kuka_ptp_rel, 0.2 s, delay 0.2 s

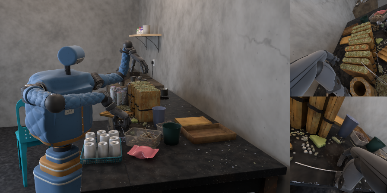R joints 103 20 -94 110 -123 69 -106, 517 38 847, -5 7 -100, 90 42 -2, 6, tips 18 30 107, 25 61 108, 6 44 75, -13 40 67. L joints -27 82 104 116 101 -115 21, 318 490 1119, 0 0 -100, -100 0 0, 96, tips 17 13 122, 29 -106 123, 6 -107 125, -18 -107 121. Torso joints 218. Camera 1404 -1068 1360, -54 81 -22, 84 55 0

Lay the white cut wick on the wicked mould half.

R: PTP_REL {A1 0.17, A2 -0.15, A3 0.15, A4 -0.04, A5 0.23, A6 0.17, A7 0.01}
R: GRIP(2.5)
R: SET_thumb({thumb_x 0.1, thumb_y 3.3, thumb_z -0.5})
R: SET_index({index_x 0.0, index_y -4.8, index_z 1.0})
